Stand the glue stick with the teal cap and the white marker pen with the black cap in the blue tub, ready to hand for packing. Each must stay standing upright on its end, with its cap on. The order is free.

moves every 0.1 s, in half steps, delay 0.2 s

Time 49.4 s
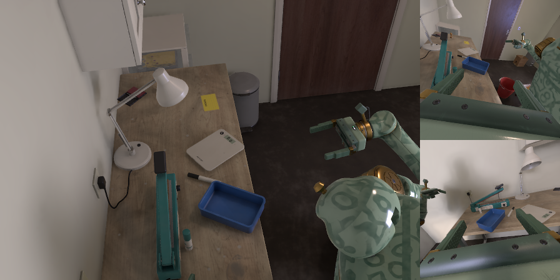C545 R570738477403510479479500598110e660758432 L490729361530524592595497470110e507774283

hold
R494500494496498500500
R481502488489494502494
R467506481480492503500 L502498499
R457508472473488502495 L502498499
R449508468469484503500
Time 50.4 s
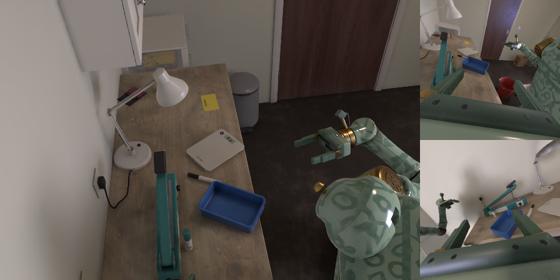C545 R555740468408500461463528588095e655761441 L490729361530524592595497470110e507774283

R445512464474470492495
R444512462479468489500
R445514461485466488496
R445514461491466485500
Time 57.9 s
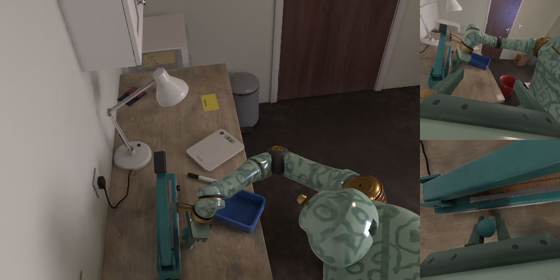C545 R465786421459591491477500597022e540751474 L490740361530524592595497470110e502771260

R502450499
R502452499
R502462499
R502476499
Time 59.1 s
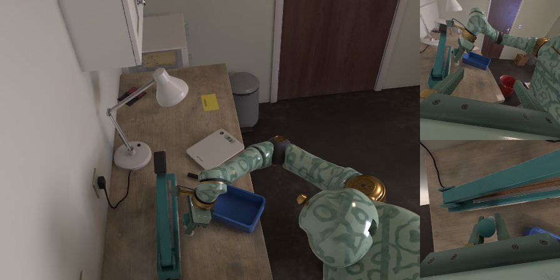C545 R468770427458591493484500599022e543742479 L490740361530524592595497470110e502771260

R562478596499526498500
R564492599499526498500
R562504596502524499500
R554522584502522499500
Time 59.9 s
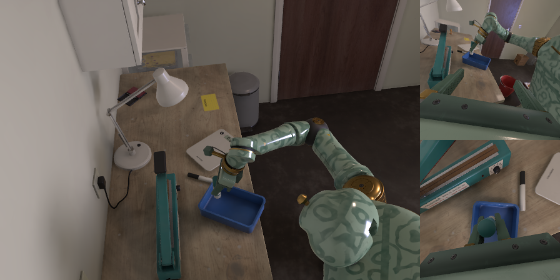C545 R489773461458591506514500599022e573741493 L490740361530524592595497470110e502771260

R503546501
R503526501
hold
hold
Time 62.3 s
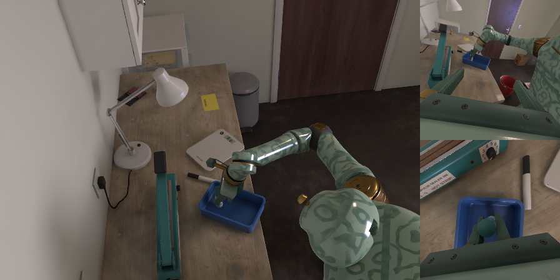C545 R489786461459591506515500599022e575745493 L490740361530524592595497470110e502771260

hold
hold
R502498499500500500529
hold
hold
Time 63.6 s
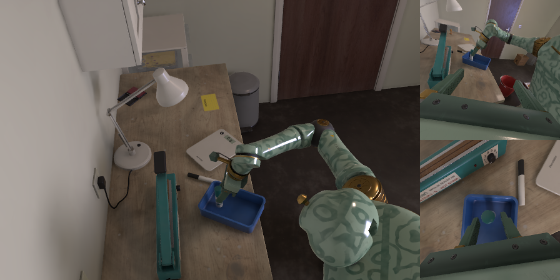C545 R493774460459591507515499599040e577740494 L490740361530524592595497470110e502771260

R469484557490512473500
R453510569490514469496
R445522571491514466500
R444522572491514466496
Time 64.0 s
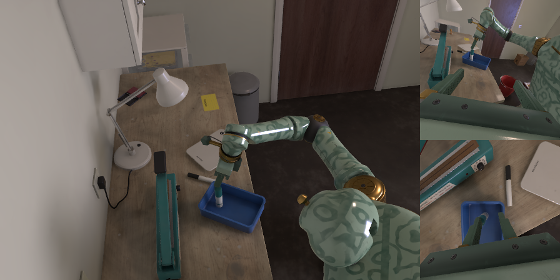C545 R488769471477597504523502597033e567736492 L490740361530524592595497470110e502771260

R447520570492514468500
R452520563494514471500
R461516550495510477500
R474510535498506485500
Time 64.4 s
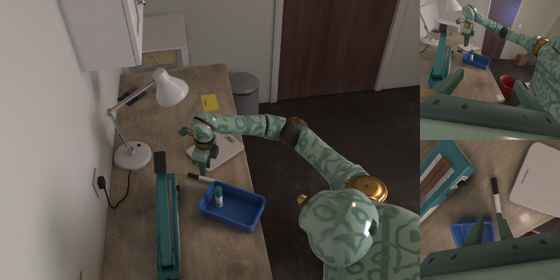C545 R477774486501600498533501594029e548730484 L490740361530524592595497470110e502771260

R488504519500504493500
hold
hold
hold
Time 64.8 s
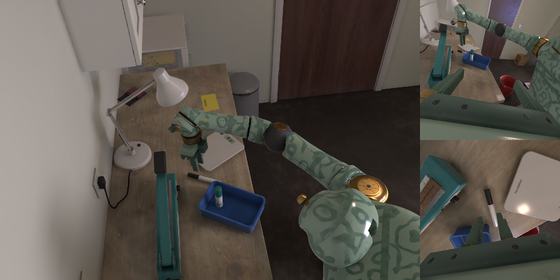C545 R473775490509600497536500593029e540728477 L490740361530524592595497470110e502771260

hold
hold
hold
R503500501
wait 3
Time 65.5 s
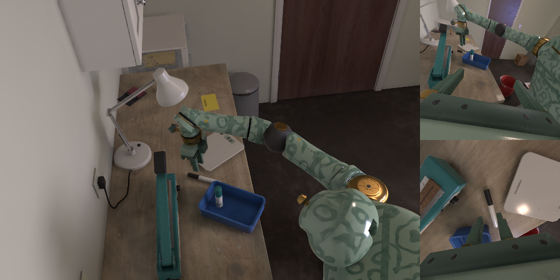C545 R473775491509600497536499593029e540728478 L490740361530524592595497470110e502771260

R503514498
R506530499
R509548499500498500500
R510556501
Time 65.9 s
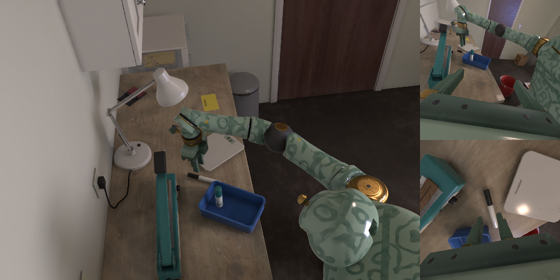C545 R474778490509600497536500593029e541730478 L490740361530524592595497470110e502771260

R509556499
R507550500
R506540499
R504530500
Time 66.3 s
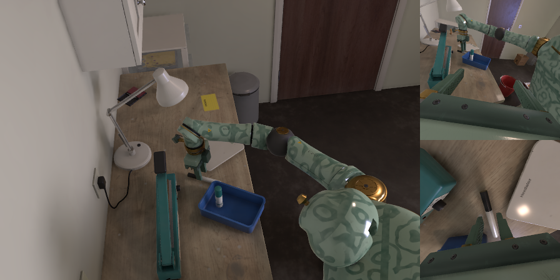C545 R475790490509600497535500594029e543737480 L490740361530524592595497470110e502771260

R502518499
hold
R500506500498498501482
hold
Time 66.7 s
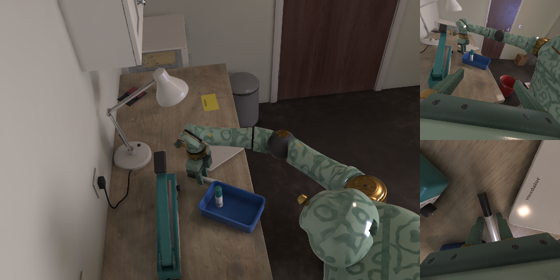C545 R476794490508600497535500594029e543739480 L491740361530524592595497470110e502771260

hold
hold
R500498496
R500486496500500500495 L500498500
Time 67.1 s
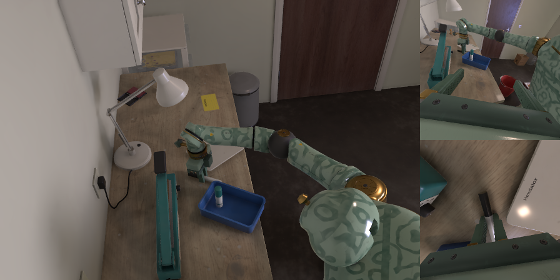C545 R476794491508600497535500594015e544739480 L491740361530524592595497470110e502771261

R501468497500500500500
R502452499
R502450499 L502498499
R502458499
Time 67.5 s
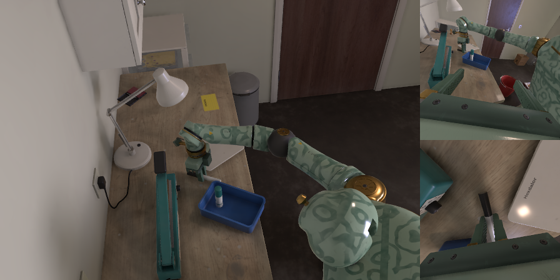C545 R476788490508600497534500594015e544736480 L490740361530524592595497470110e502771261

R502472499
L502500499
R500496500
hold
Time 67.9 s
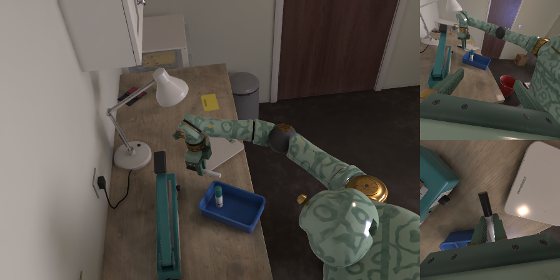C545 R476782490508600497535500594015e544733481 L490740361530524592595497470110e502771260

hold
R502490496498496508500
R506482491498494515500
R512472488498490523500 L503498501
R513466487497486530500
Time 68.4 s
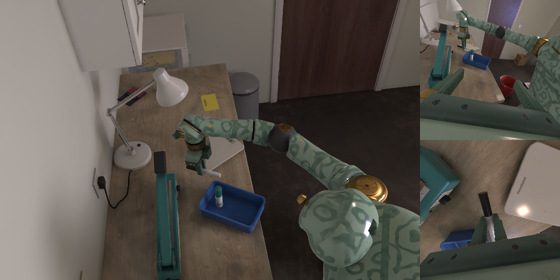C545 R476781490504600497533502594015e547733483 L490740361530524592595497470110e502771260

R514460484496484535500
R517456482496484535500
R516454481496484535500
R516458481496484535500
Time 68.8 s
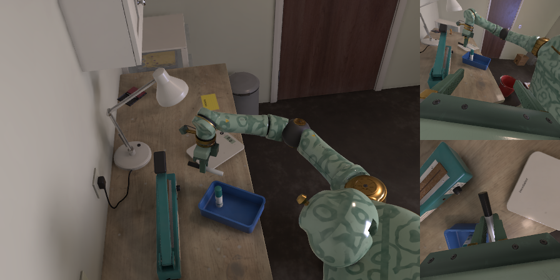C545 R478775487483598494522510597015e561735490 L490740361530524592595497470110e502771260

R518460480495484538500
R520464478495484538500e569518513
R521468477496482535500
R523472476496482535500
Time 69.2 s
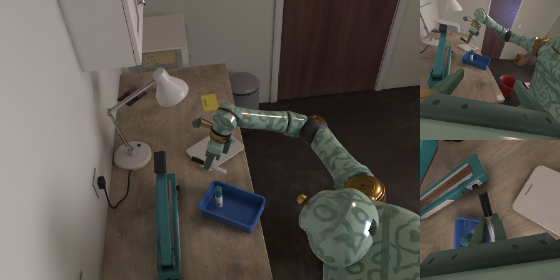C545 R482766482459591488507517598015e576738494 L490740361530524592595497470110e502771260

R524474474497482537500
R527478471497484537500
R529482470496484535500
R529484468496482535500
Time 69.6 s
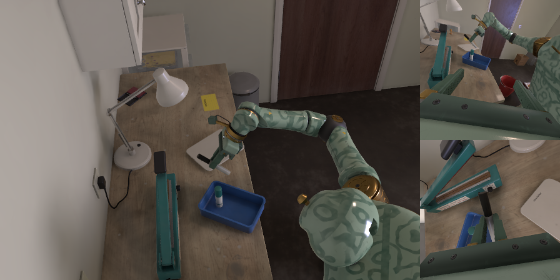C545 R486761477440577479490519598015e592738495 L490740361530524592595497470110e502771260

R533488466497480537500
R534492465495480538500
R536494466495482538500
R535494469495484538500
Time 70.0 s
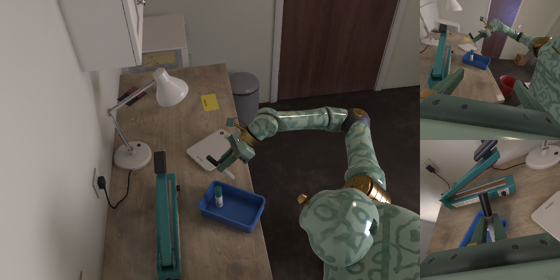C545 R493758470425558468473518595015e609727494 L490740361530524592595497470110e502771260

R537494472497484537500
R539494471494484536500
R539494469494484536500
R538498467494484536500
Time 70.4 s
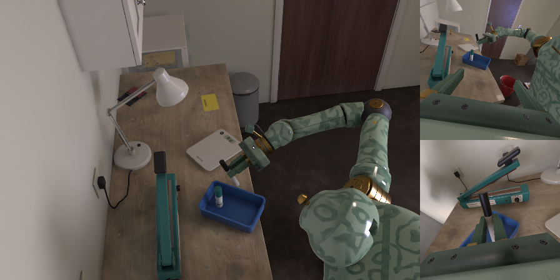C545 R501757464417536457459512590015e619721490 L490740361530524592595497470110e502771260

R538514470496484535500
R533532473497484533500
R520552483498490520500
R507564493
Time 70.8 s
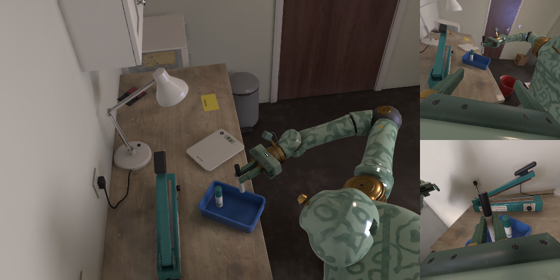C545 R509758457416514447447503585015e624728488 L490740361530524592595497470110e502771260

R502562499
R502548499
R502528499
hold
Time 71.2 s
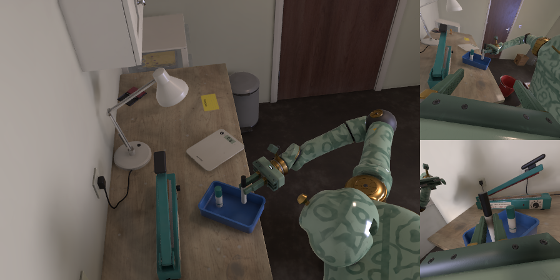C545 R510770456417508444444501583015e620731490 L490740361530524592595497470110e502771260

hold
hold
hold
R502502499501500502500
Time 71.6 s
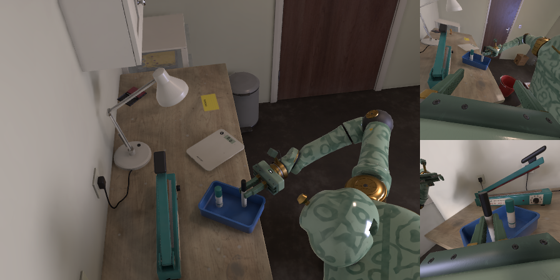C545 R510773456417509444444501583015e619731490 L490740361530524592595497470110e502771260

R501506497503500501500
R499506498
R500506500
R502506499
R502506499
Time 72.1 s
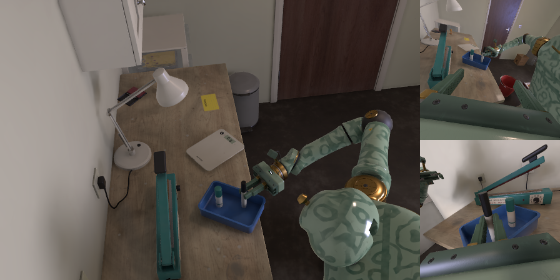C545 R510774455417509445444500583015e618731490 L490740361530524592595497470110e502771260

R500506500
R500506500
R502508499
R502508499
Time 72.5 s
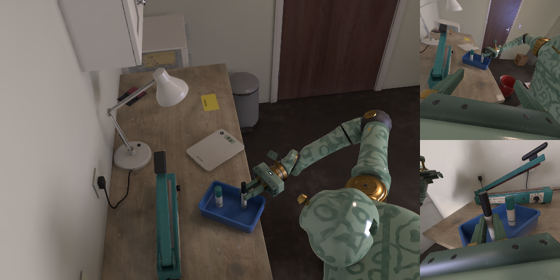C545 R510775455417509445444500583015e618732491 L490740361530524592595497470110e502771260

R500498500
hold
hold
hold
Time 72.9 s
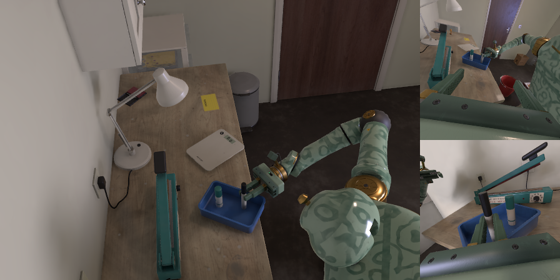C545 R510776455417509445444500583015e618732491 L490740361530524592595497470110e502771260

hold
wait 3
R502500499500500500529
hold
hold
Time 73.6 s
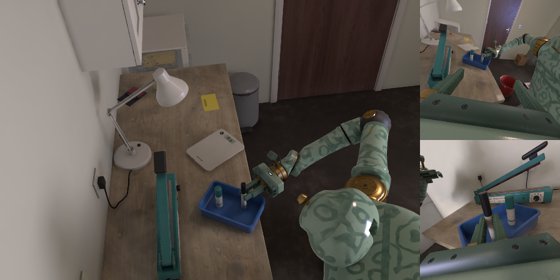C545 R510776455417509445444500583027e618732491 L490740361530524592595497470110e502771260

hold
R504496502501500502504
R518490510
R534482521500500500507
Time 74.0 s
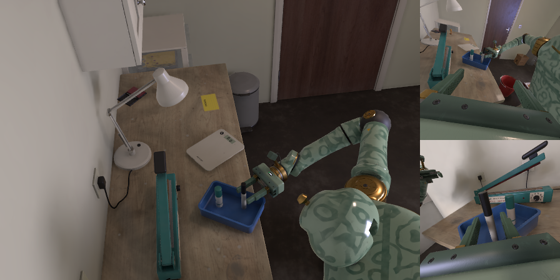C545 R510776455417509445444499583048e618732491 L490740361530524592595497470110e502771260

R551472532
R561464538500500500509
R565456540
R564452538500500500504
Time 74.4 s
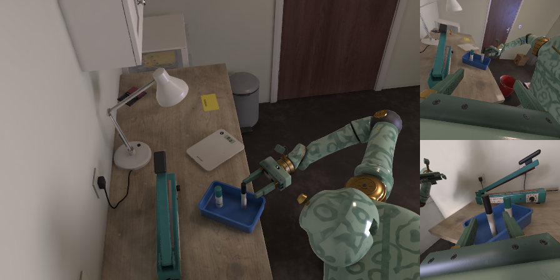C545 R519771462417509445445499583064e628728486 L490740361530524592595497470110e502771260

R551456529
R534466521
R516482511
hold
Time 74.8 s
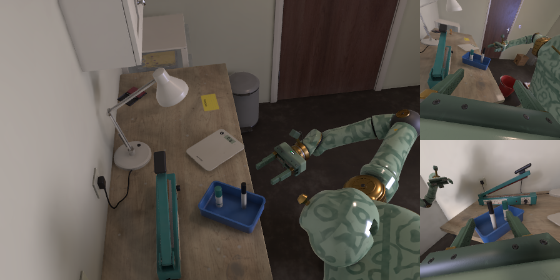C545 R530762468417509445445499583068e638723479 L491740361530524592595497470110e502771260

hold
hold
R502498499
hold
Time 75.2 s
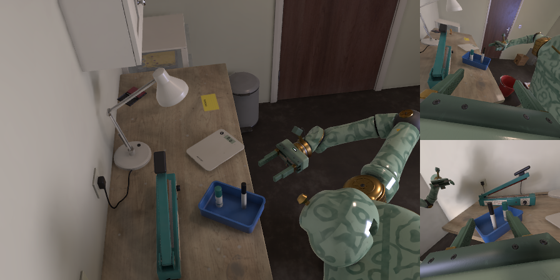C545 R530762469417509445445499583068e638723479 L490740361530524592595497470110e502771260

hold
hold
hold
hold
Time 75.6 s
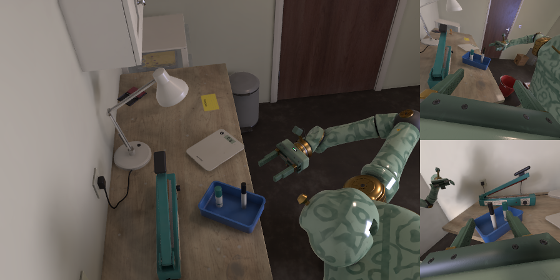C545 R531761469417509445445499583068e638723479 L490740361530524592595497470110e502771260

done
